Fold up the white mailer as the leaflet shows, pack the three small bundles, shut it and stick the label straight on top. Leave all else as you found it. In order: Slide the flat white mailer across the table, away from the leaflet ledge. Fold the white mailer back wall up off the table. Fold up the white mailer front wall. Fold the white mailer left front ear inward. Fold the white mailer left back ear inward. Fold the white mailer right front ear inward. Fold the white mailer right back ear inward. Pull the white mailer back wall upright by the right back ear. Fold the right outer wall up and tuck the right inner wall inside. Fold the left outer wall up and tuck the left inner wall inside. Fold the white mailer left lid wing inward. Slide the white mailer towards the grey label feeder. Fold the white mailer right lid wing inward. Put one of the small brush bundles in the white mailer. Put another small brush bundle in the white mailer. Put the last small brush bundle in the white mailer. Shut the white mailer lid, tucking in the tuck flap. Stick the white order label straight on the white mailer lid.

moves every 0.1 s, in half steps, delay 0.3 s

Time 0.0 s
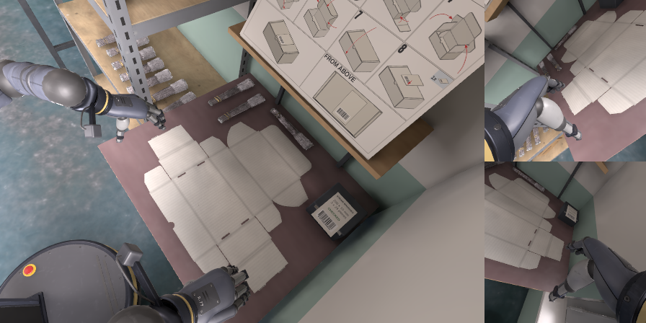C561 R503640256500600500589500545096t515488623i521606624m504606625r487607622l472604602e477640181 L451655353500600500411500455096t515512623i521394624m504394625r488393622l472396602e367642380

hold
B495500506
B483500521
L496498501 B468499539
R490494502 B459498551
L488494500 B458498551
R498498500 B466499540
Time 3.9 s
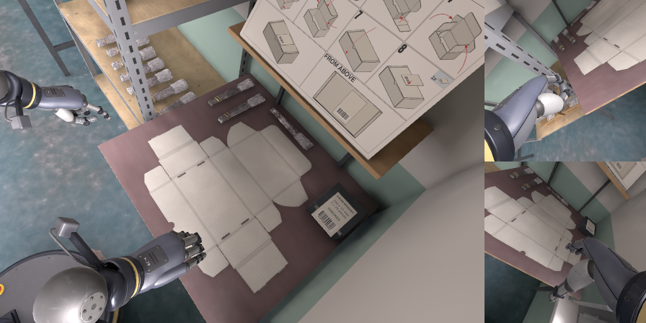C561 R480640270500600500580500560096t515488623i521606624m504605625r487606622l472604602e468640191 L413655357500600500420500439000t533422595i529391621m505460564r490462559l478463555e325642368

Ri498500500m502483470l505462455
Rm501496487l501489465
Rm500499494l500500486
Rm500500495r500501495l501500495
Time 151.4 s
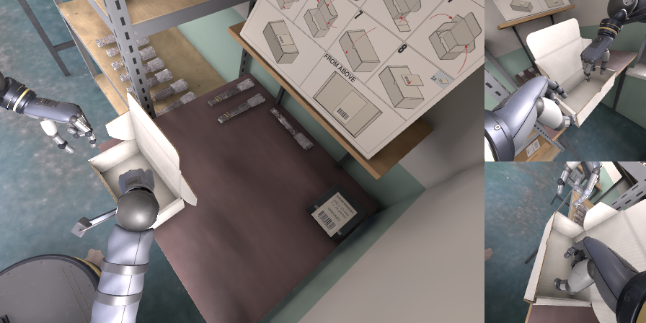C561 R455665310501600502457499590034t515513624i515581626m506543574r490540566l479539560e455638213 L418652338527589462405520478026t515482625i516425626m506456574r490459566l478461560e310651350

R508452476502530514500t500501500 L508500472512510502500
R512456472501532516500 L510502474514512502500
R518462471501534516500 L512504476514514502500
R524468472501534516500 L515506479515514504500
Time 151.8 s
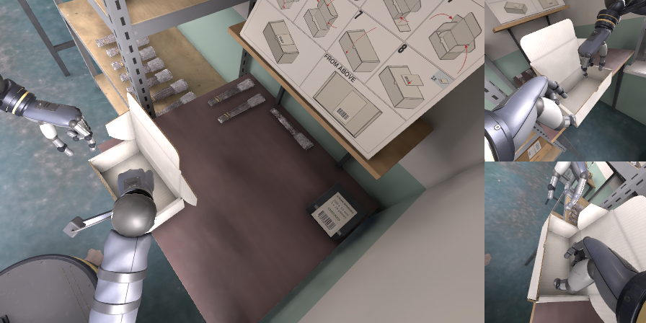C561 R455659307496600503467496594033t515514625i515580626m506543574r490540566l479539560e456637211 L418652335525590465404520483026t515482625i516425626m506456574r490459566l478461560e312651350

R532476471501534518500 L520506483515514504500
R537484468501534518500 L524504484517514503500
R547494464501534518500t500507499i500493499m500500499r500500499l500500499 L526506486517516503500
R555500461501534518500t500502500i500498500m500500501r500501500l501500500 L528508487517516505500
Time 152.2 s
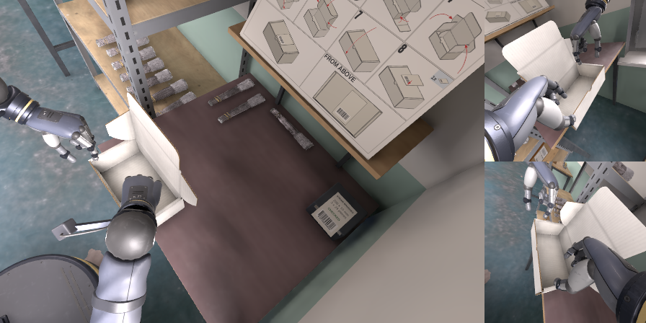C561 R459651301485599506493493600032t515514624i515580626m506543574r490540566l479539560e457636203 L421653330520594473402519495026t515482625i516425626m506456574r490459566l478461560e317650351

R564506459501532518500t501510499i501490499m500500499r500500499l500500499 L531512489517516505500
R571512461503532520500t500498500i500502500m500500501r500500501l500500501 L535514490519516505500
R578516466503532520500 L537520492519518505500
R581518473501532520500t499498501i499502501 L540526494519520505500
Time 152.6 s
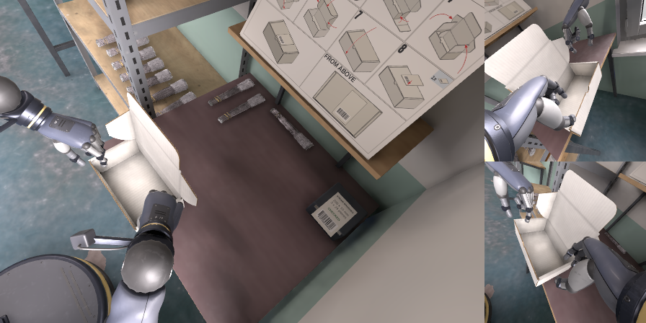C561 R469650293474596513520493598027t515518624i515576625m506543574r490540566l479539559e458637195 L427655328514598484402515509026t515482625i516425626m506456574r490459566l478461560e326649351

R577514490499530522500i500499500 L542538497521522505500
R567508514499530522500 L543548501521522507500t500502500i500498500
R542496550501528522500 L540564510521522507500
R518488576501524520500 L535576515519522505500
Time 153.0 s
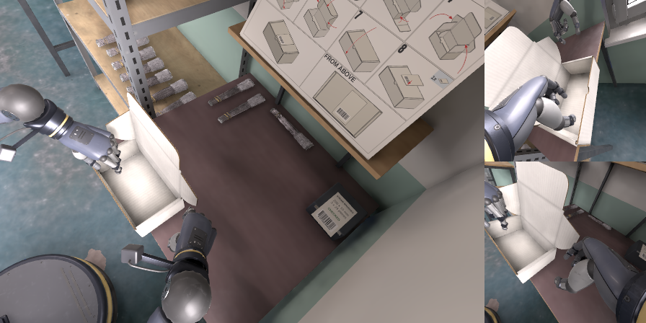C561 R486653287463590522544497590027t515517624i515576626m506543575r490540567l478539560e457637189 L435660327508600497404509525026t515482625i516425626m506456574r490459566l478461560e336647350

R499488559500514512500 L520572511513514504500
R490492526 L507560505
R482496499 L500550500
R474498488503496493500 L500540498
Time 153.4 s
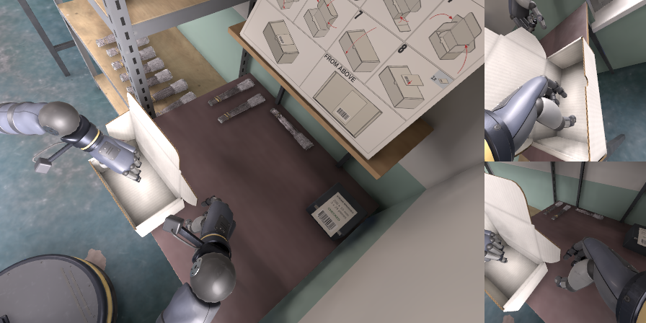C561 R493652299453583530560505580025t515519625i515575625m506543575r490540567l478539560e458635202 L443676330503599511409498542028t515483625i516423626m506456574r490459566l478461560e345647346

R455502473508490485500e493520444 L498530500i499499500
R440508463511484478500e488528421 Li499497501
R430518466515480479500 L496528503501500504500
R427522485522478484500 Li500496501
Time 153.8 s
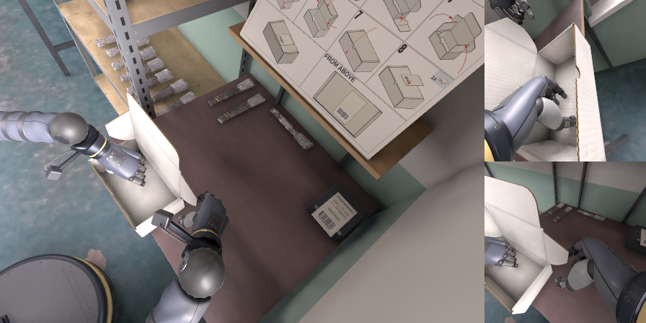C561 R487651297457585531558500581025t515519625i515575625m506543575r490540567l478539560e457637196 L444681329505599512409500542028t515484624i515425625m506456574r490459566l478461560e344649345

R432514517525478492500i500498500 Lt501499500i500494501
R443504549526480500500i500497500
R467494574524480498500 Li500493501
R493492584517480493500
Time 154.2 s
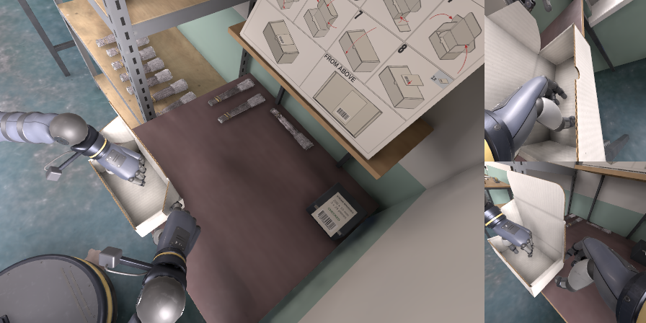C561 R474654292463585537546482587026t515519625i515577625m506543575r490540567l478539560e454643185 L444681329505599512409500542028t514484624i515426625m506456574r490459566l478461560e344650345

R518496588515484490500 Lt502499500i501492500
R533504582511488492500
R532510560507492495500 Lt502499500
R524510537504496497500i500502501 Li500493501
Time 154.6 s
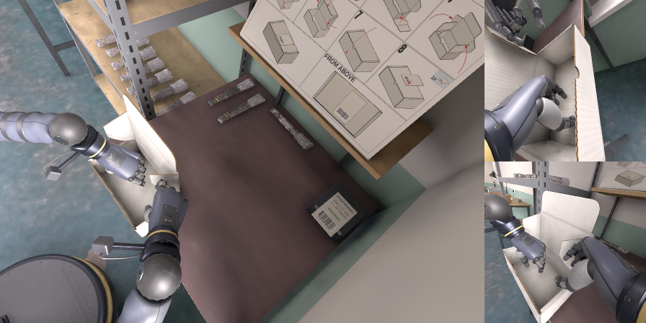C561 R468652308460580544532467589024t515519625i515573625m506543575r490540567l478539560e451648194 L444681329506599512409500542028t514484624i515425625m506456574r490459566l478461560e344650345

R515508518r500501500
Ri500501500 Lt501501501i500493502
Rr499501500
Li501493501
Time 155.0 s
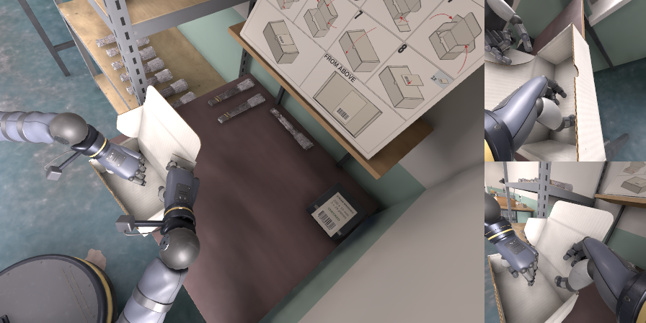C561 R473653319461579547526461588025t515519625i515575626m506543575r490540566l478539560e451647209 L444681330505599512409500541027t515482624i515423625m506456574r490459566l478461560e344649345

R501504496r499501501 Lt501502501
R490500461493504505500
R480494422487508508500 Lt501503501
R499494401481514509500r500500501 Lt501504500
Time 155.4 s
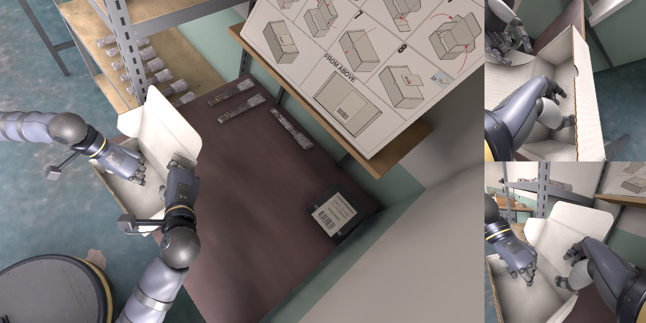C561 R473653319461579547526461588025t515519625i515575625m506543575r490540565l478539560e451647209 L444681330506599512409500542027t515482624i515423626m506456574r490459566l478461560e344650345

R519496402477520510500l501500499
R506498408479518505500r501499500 Lt501504500
R481498416484514499500e498480407 Lt501504501i501492501
R465508443494518491500 Lt500504501
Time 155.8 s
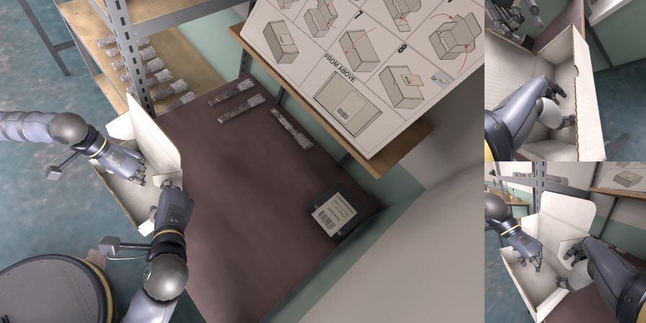C561 R471651302461582542535471589025t515519625i515575625m506543575r489541566l478539560e452647195 L444681330505599512409500541027t515482624i515423625m506456574r490459566l478461560e344649345

R461518474505524481500
R462524490508526476500 Lt500505500
R463524494508526476500 L496526501
R465524495511526478500 Lt500506500
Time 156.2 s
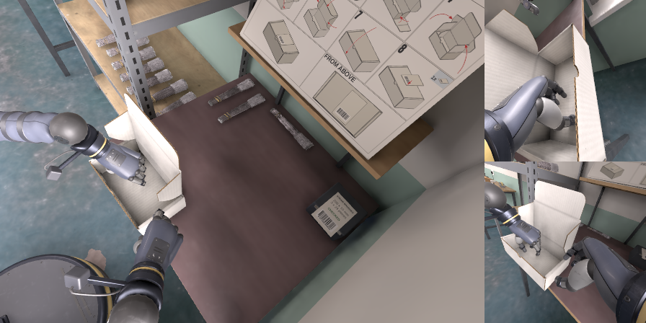C561 R465652286474587543549474583025t515519625i515575625m506543575r490540566l479539559e450645173 L444681329505599512409500541027t515482625i515423626m506456574r490459566l478461560e344649345

R467524495510526476500
R467524495510526476500 L496524501i501492500
R467524495510528476500
R467524495510528476500 L496522501
